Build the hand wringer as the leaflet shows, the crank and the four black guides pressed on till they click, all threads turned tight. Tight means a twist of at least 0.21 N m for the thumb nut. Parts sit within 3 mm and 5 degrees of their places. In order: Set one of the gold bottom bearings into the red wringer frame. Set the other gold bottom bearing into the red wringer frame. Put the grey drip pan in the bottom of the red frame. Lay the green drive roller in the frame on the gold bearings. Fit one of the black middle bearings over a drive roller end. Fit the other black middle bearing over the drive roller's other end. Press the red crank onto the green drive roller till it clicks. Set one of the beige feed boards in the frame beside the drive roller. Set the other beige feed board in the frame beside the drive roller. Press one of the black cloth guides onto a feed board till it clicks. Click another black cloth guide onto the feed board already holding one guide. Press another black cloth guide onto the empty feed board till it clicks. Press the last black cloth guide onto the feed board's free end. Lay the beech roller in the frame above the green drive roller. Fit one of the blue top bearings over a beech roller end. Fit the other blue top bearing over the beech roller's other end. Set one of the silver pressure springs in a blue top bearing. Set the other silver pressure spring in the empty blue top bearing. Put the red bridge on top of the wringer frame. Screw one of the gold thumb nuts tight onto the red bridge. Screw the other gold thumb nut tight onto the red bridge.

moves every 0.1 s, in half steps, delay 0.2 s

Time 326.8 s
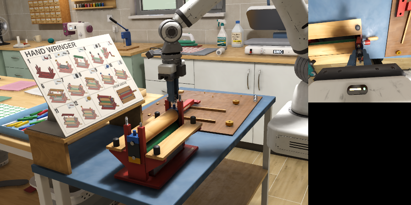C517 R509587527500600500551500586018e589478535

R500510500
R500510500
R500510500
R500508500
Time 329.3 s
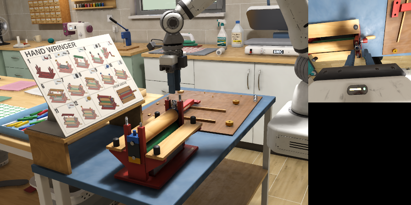C517 R512577530500600500551500586028e595475536

R593522602500530500500
R593530599502538499500
R593532599502546499500
R595532601502552499500
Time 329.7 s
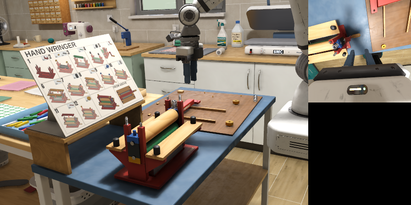C517 R529577549500600499563501578031e609470542

R593532602500556500500
R593532602500560500500
R593532602502564499500
R595532601501564497500
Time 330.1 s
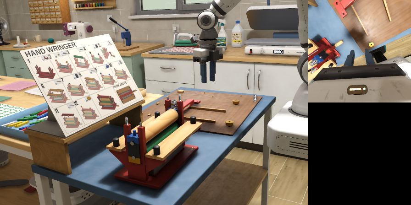C517 R548583569499600499586501551031e619468545

R593530602502564499500
R593530602502564499500
R596532602502562499500
R594532603502558499500
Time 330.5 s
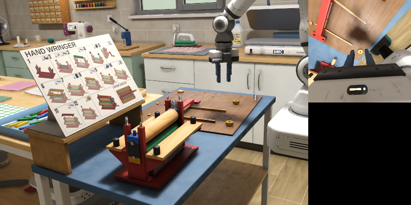C517 R566589590499600499600501509031e623468548

R594532603502554499500
R593532602501548497500
R593532602501542497500
R593536602502532499500
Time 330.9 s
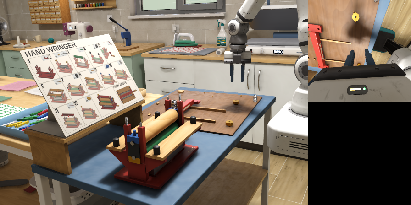C517 R586595610499600499595501468031e623469557

R590542601503524498500
R581558591503516498500
R565570574
R542572546
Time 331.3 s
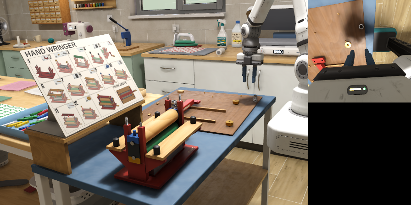C517 R604603631499600499584500446031e624473573

R519560521
R503536505
R498514501
hold
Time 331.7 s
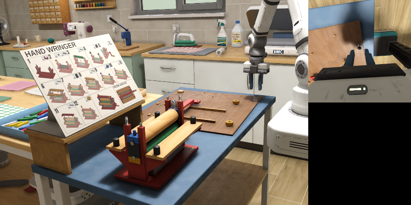C517 R614616641500600500583500444031e625480588

R500500500
R500504500
R501520502499502498500
R501538502
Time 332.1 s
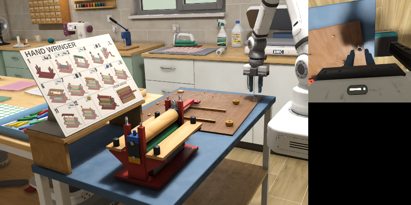C517 R613618641500600500583500444031e625481590

R500546500
R500540500
R500524500
hold
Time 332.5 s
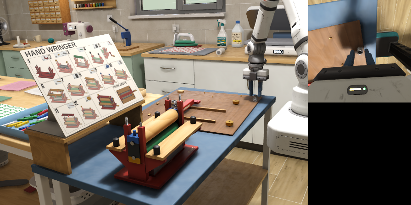C517 R613624641501600500582499443031e623485595

hold
R502498499500500500497
hold
R500500500498500501497
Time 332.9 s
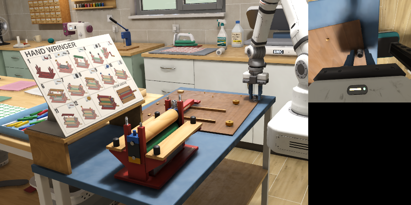C517 R613627641501600500582499443031e623486597

R500500500498500501497
R500500500500500500497
R500498500500500500497
R499498498500500500497
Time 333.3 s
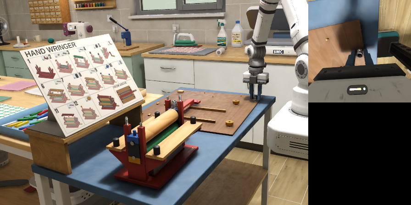C517 R614627641500600499582499443025e623486597

R500500500500500500497
R500500500500500500497
R500500500500500500497
hold
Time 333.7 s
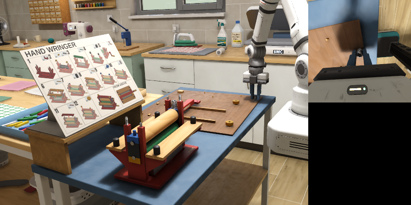C517 R614627641500600499582499443020e623486597

hold
R500500500500500500497
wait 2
R499474498
R495448492
R482428469
R469426441
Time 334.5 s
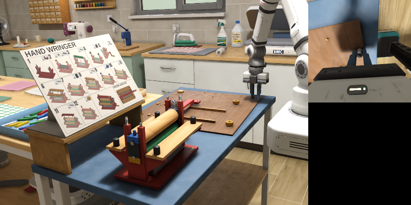C517 R613626641500600499582499443019e623485596

R452436416500496500500
R440450398498490501500
R434462388497484499500
R433468383497480499500
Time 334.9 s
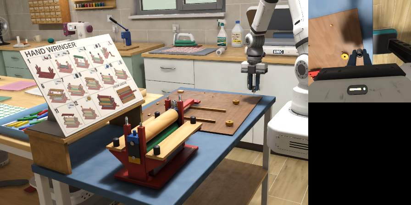C517 R608612631500600500583499444019e623476579

R433472383500476500500
R433472383498474501500
R432472385498470501500
R431472383498466501500
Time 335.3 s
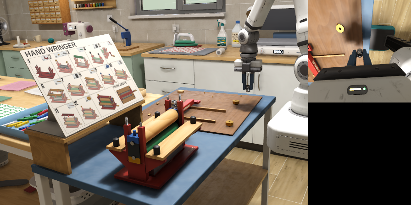C517 R594604607501600499589499455019e622470560

R432472382498462501500
R432472382498460501500
R430472386498458501500
R426472386498456501500
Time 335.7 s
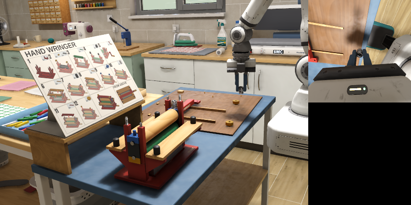C517 R581598583501600500597499477019e626467546

R424470387497454502500
R421470389497454502500
R415470393497454499500
R412472395497454499500
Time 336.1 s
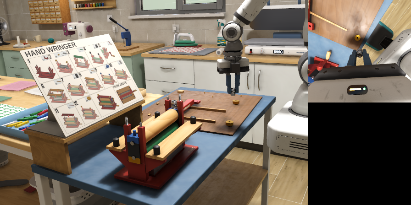C517 R567593560501600500600499507019e629467541

R407472398498454501500
R405470402498454501500
R402470404498456501500
R398472406497458499500
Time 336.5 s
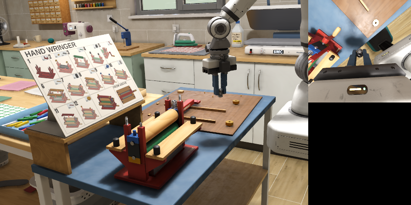C517 R550587539501600500592499538019e621468539

R397472408497460499500
R396472410498462501500
R396472410498466501500
R398470409498468501500
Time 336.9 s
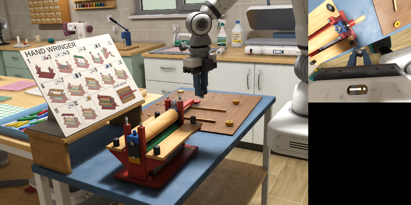C517 R530581520502600500577498564019e606471534

R398470409498472501500
R399472411498476501500
R399474411500482500500
R399476411500486500500
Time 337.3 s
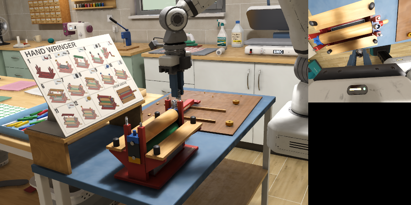C517 R509575501502600500560499580019e591478526

R399486411498490501500
R405504417
R428540437
R456570462
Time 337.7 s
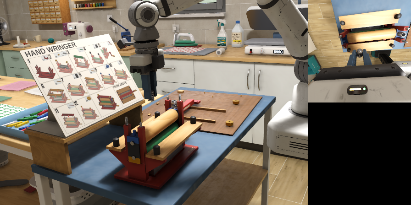C517 R488570482502600500551499586019e573492515

R480574484
R495558496
R500534500
hold
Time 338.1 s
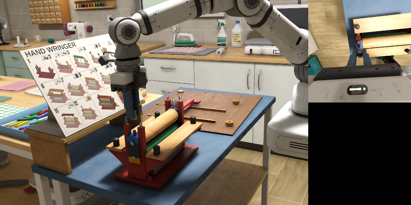C517 R478581473502600500551499586019e562506509

hold
hold
hold
R500504500501498502500
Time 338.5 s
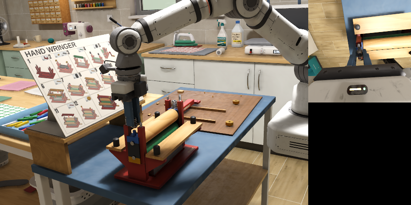C517 R478586473501600500551500586019e562506508

R500508500
R500510500
R500510500
R500510500
R500510500
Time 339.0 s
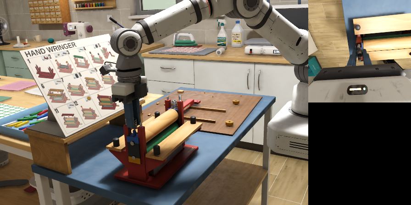C517 R478587473501600500550500586019e562506508

R500510500
R500510500
R500510500
R500510500
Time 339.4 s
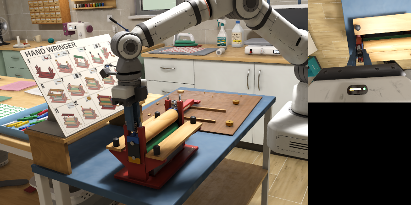C517 R478589473501600500550499586019e561507508

R500510500
R500508500
hold
hold
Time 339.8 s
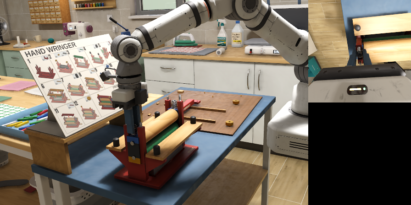C517 R478592473501600500550499586019e561508508

R500500500500500500509
hold
hold
hold
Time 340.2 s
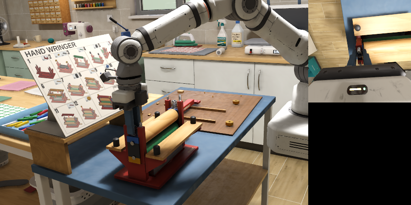C517 R478592473501600500550499586023e561508508

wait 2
R500474500
R499446503
R502420513501500502500
R506416532501500502513
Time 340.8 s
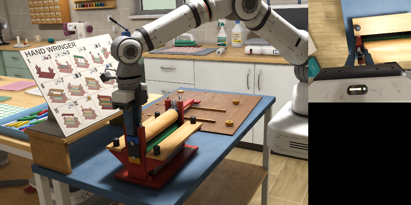C517 R478591473501600500550499586028e561508508

R511438572500506500500
R515474610499512498500
R516504630500520500500
R516520630500528500500
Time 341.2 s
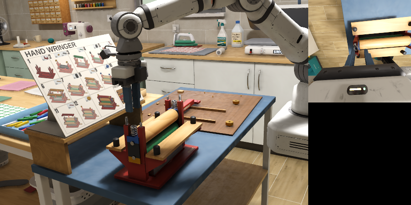C517 R479575480500600500551500586028e565501513

R519526628502536499500
R518528629502544499500
R521530630500550500500
R524530628500554500500
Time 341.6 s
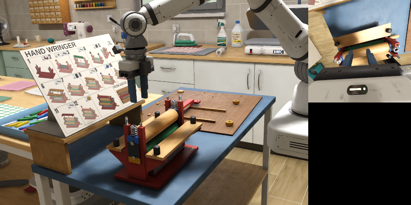C517 R482578506500600500567500575041e570493525

R528530627500556500500
R532528625503560501500
R536528625502560499500
R542528623500560500500
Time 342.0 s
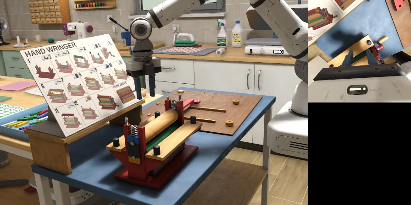C517 R486584533500600500589500545041e572489537

R547528622500560500500
R550528620503558501500
R555528617502554499500
R557530616500550500500
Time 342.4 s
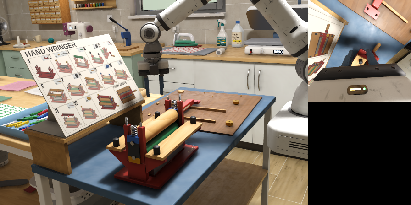C517 R495590559500600499600500503041e576487548

R559528616500544500500
R559530616502538499500
R560534614502530499500
R557542609502524499500
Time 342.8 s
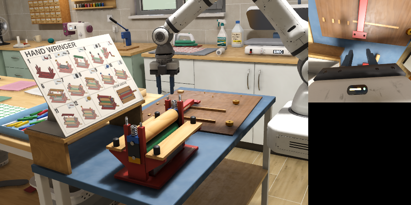C517 R506596583500600499595499468041e580486558

R551556596502514499500
R540568576502506499500
R523566547
R510554520
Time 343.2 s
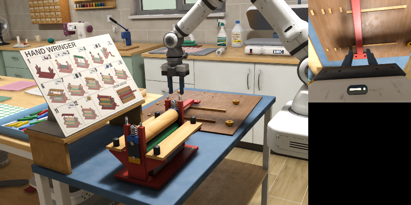C517 R517605605501600500587499451041e581488569

R502532503
hold
hold
hold
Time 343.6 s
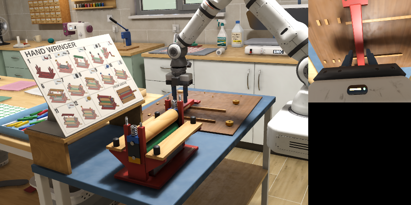C517 R521616611501600500587499451041e578493575

hold
hold
R499520498499500503500
R501540497
R502548499
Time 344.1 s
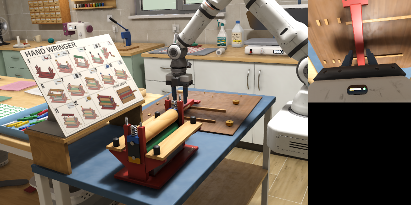C517 R521616611501600500587499451041e578493575

R500538500
R500522500
hold
hold
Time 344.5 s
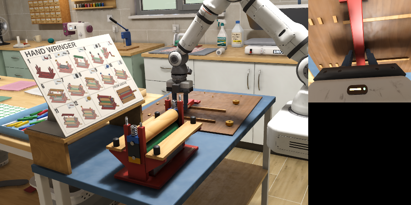C517 R521625611500600500587500451041e575497577

R500498500500500500460
hold
hold
hold
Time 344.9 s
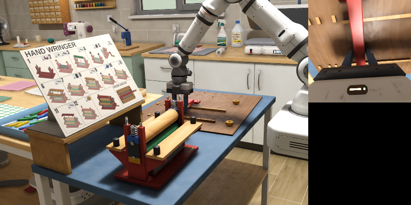C517 R521626611500600500587500451038e574497578

hold
hold
R499474498
R497448492
R489422472
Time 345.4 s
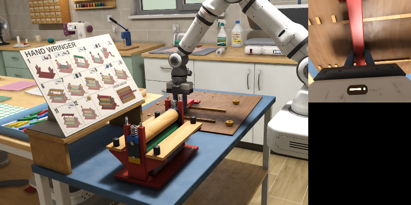C517 R521625611500600500587500451030e574497578

R477410446
R464412419
R456424400
R451436389
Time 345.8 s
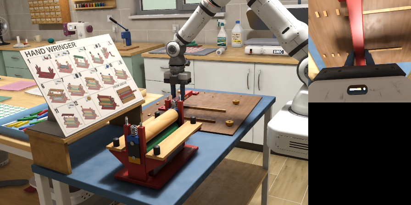C517 R517610604500600500587500451030e579491571

R449442385
R449446385
R448446384
R448448384500502500500
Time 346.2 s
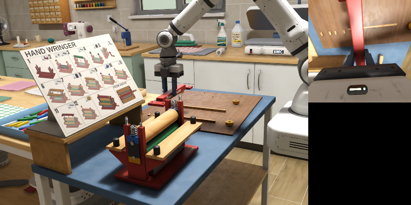C517 R507598581500600500587500451030e580485559

R448448384
R451446384
R454446382
R458446381
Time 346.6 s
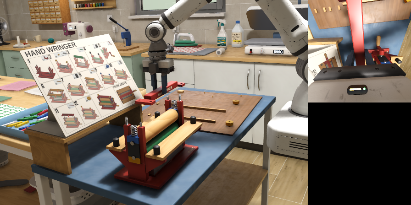C517 R497588557500600500587500450030e579485548

R463448378
R472446377
R486448376
R500448376
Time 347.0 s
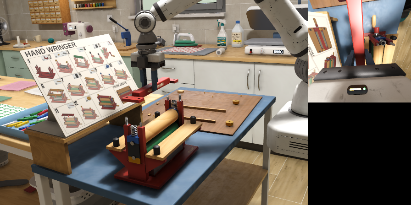C517 R489578532500600500587500450030e577486538

R513456377
R521484386
R522516402
R514540441
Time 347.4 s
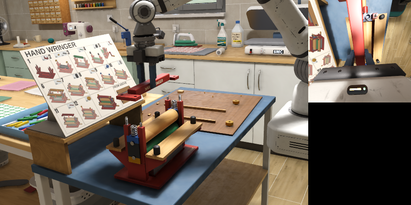C517 R489569507500600500587500450030e577486528

R506544477
R502530499
R501510502500502500500
hold
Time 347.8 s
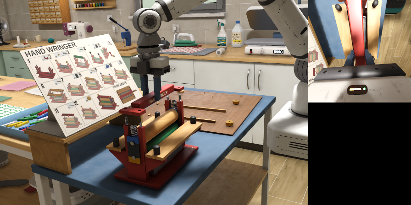C517 R492577496500600500587500450030e577487522

hold
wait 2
R501498502
R501502502502498499500
R501506502
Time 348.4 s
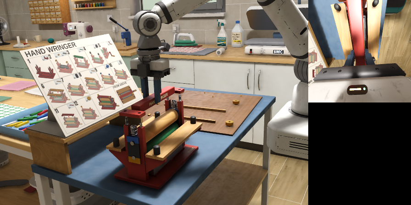C517 R492577496500600500586500449030e577488522

R502508499
R502508499
R503506501
R501506502
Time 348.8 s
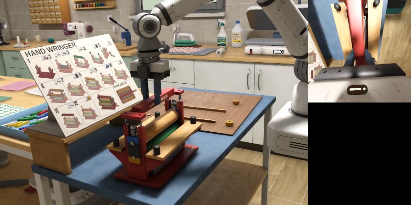C517 R492579496501600501587500450030e576488521

R501508502
R500508500
R502508499
R502506499
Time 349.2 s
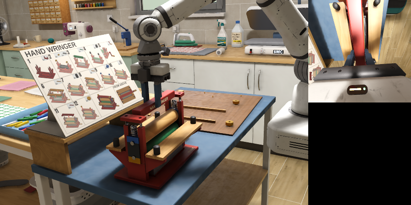C517 R492581496501600501587500450030e575489521

R501508502
R500508500
R500508500
R502504499
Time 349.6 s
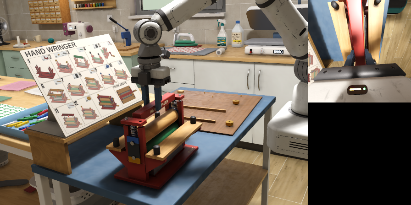C517 R492584496500600501587500450030e575489521

hold
hold
R500496500
hold
